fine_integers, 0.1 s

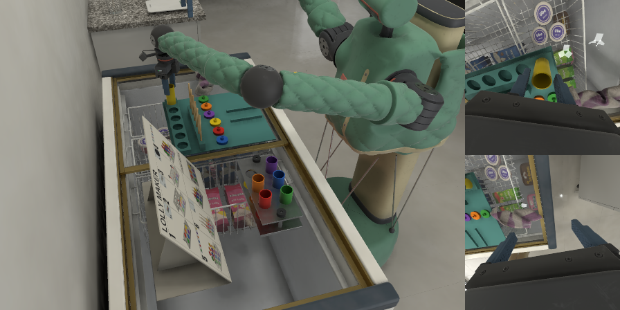R 632 -555 273, 0 0 -100, 0 -100 0, 110. L 783 -276 87, 0 0 -100, -57 -82 0, 47. Base. Camera 967 1026 906, -24 -70 -67, -95 32 0
63212,-55525,27263,-31397,-7,39,11000,78275,-27645,8651,-29970,9361,90,4747,0,0,0

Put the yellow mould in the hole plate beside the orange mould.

63164,-55487,27306,-31408,-9,34,11000,78286,-27565,8370,-29978,9345,69,4747,-2,-2,-4
